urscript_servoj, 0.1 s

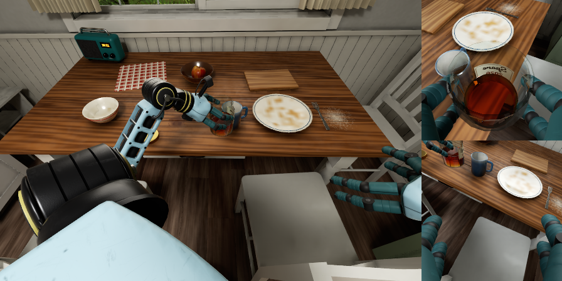R joints 51 43 -45 123 -108 63 -102, 495 -9 253, 35 73 -59, 94 -31 16, 112, tips 19 -66 131, 19 66 131, -19 66 131, -19 -66 131. L joints -13 28 36 132 -122 80 -108, 475 378 178, 75 -21 -63, -28 -96 -1, 70, tips 19 41 131, 19 -45 131, -19 -42 131, -19 40 131. Torso joints 650. Camera 138 58 588, 44 48 -76, 72 -69 -2
servoj([0.8888, 0.7431, -0.7839, 2.1468, -1.8846, 1.1052, -1.7778]) # right
rq_move(0) # right
set_thumb([0.019, -0.066, 0.131]) # right
set_index([0.019, 0.066, 0.131]) # right
set_middle([-0.019, 0.066, 0.131]) # right
set_ring([-0.019, -0.066, 0.131]) # right
servoj([-0.2300, 0.4906, 0.6348, 2.2955, -2.1297, 1.3918, -1.8868]) # left
rq_move(94) # left
set_thumb([0.019, 0.041, 0.131]) # left
set_index([0.019, -0.045, 0.131]) # left
set_middle([-0.019, -0.042, 0.131]) # left
set_ring([-0.019, 0.040, 0.131]) # left
set_torso([0.650])

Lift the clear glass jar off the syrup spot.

servoj([0.8305, 0.6900, -0.7944, 2.2022, -2.0012, 1.0056, -1.6732]) # right
servoj([-0.0994, 0.5407, 0.4560, 2.3514, -2.1753, 1.4439, -1.7650]) # left
rq_move(127) # left
set_thumb([0.019, 0.007, 0.122]) # left
set_index([0.019, 0.007, 0.115]) # left
set_middle([-0.019, 0.009, 0.113]) # left
set_ring([-0.019, -0.010, 0.111]) # left
